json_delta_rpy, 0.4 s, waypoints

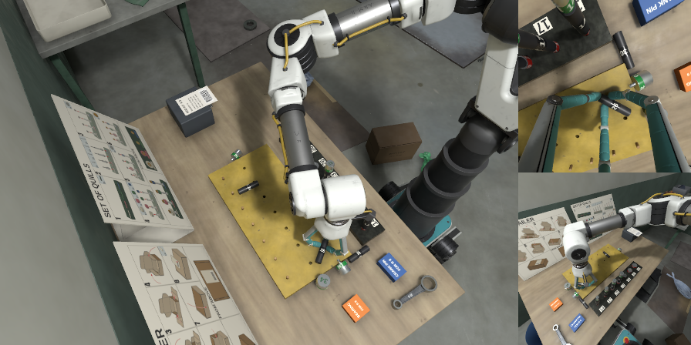R 478 -41 28, 0 -1 -100, 84 54 -1, 16, tips 0 -13 200, 13 7 200, -13 7 200. Base. Camera 765 130 946, -25 -43 -87, -82 57 -4

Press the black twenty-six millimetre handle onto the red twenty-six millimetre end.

{"arm": {"position": {"x": -0.1, "y": -0.5, "z": 7.3}, "rotation": {"roll": 0.0, "pitch": 0.1, "yaw": 0.0}, "grip": 0.00, "thumb": {"thumb_x": 0.0, "thumb_y": 11.1, "thumb_z": -4.2}, "index": {"index_x": -16.2, "index_y": -8.7, "index_z": -6.6}, "middle": {"middle_x": 16.9, "middle_y": -7.6, "middle_z": -6.6}}}
